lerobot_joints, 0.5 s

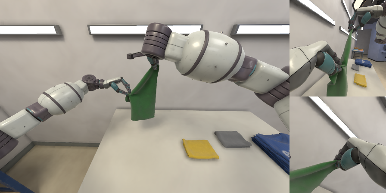R joints 113 35 -73 117 30 -98 68, 743 -56 1401, 56 -18 -81, 82 -1 57, 0, tips 19 49 153, 31 62 155, 7 66 155. L joints 83 47 -60 83 141 -55 -31, 759 114 1221, -26 -75 -62, -60 62 -50, 0, tips 21 -45 153, 31 -63 155, 4 -59 154. Torso joints 524. Base. Head 0 30. Camera 173 1 1524, 87 0 -50, 0 -100 0
{"right_j1.pos": 112.9, "right_j2.pos": 34.6, "right_j3.pos": -73.5, "right_j4.pos": 116.7, "right_j5.pos": 30.4, "right_j6.pos": -98.3, "right_j7.pos": 68.1, "right_grip.pos": 0, "right_thumb_x.pos": 18.7, "right_thumb_y.pos": 49.2, "right_thumb_z.pos": 153.3, "right_index_x.pos": 30.9, "right_index_y.pos": 62.0, "right_index_z.pos": 154.8, "right_middle_x.pos": 6.9, "right_middle_y.pos": 65.7, "right_middle_z.pos": 154.9, "left_j1.pos": 83.5, "left_j2.pos": 47.2, "left_j3.pos": -59.5, "left_j4.pos": 82.5, "left_j5.pos": 141.4, "left_j6.pos": -55.3, "left_j7.pos": -30.6, "left_grip.pos": 0, "left_thumb_x.pos": 21.1, "left_thumb_y.pos": -45.0, "left_thumb_z.pos": 153.4, "left_index_x.pos": 30.6, "left_index_y.pos": -62.8, "left_index_z.pos": 154.9, "left_middle_x.pos": 3.6, "left_middle_y.pos": -59.1, "left_middle_z.pos": 154.0, "t1.pos": 523.9, "forward.pos": 0.0, "left.pos": 0.0, "turn_left.pos": 0.0, "pan.pos": 0.0, "tilt.pos": 29.9}

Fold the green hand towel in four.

{"right_j1.pos": 112.9, "right_j2.pos": 34.6, "right_j3.pos": -73.5, "right_j4.pos": 116.7, "right_j5.pos": 30.4, "right_j6.pos": -98.4, "right_j7.pos": 68.0, "right_grip.pos": 0, "right_thumb_x.pos": 26.0, "right_thumb_y.pos": 86.9, "right_thumb_z.pos": 135.6, "right_index_x.pos": 28.0, "right_index_y.pos": 37.5, "right_index_z.pos": 142.5, "right_middle_x.pos": 6.4, "right_middle_y.pos": 52.5, "right_middle_z.pos": 147.6, "left_j1.pos": 83.4, "left_j2.pos": 47.2, "left_j3.pos": -59.5, "left_j4.pos": 82.7, "left_j5.pos": 141.3, "left_j6.pos": -55.1, "left_j7.pos": -30.6, "left_grip.pos": 0, "left_thumb_x.pos": 25.8, "left_thumb_y.pos": -82.0, "left_thumb_z.pos": 136.8, "left_index_x.pos": 28.3, "left_index_y.pos": -39.4, "left_index_z.pos": 143.3, "left_middle_x.pos": 7.2, "left_middle_y.pos": -48.9, "left_middle_z.pos": 147.9, "t1.pos": 524.0, "forward.pos": 0.0, "left.pos": 0.1, "turn_left.pos": 0.0, "pan.pos": 0.0, "tilt.pos": 30.0}
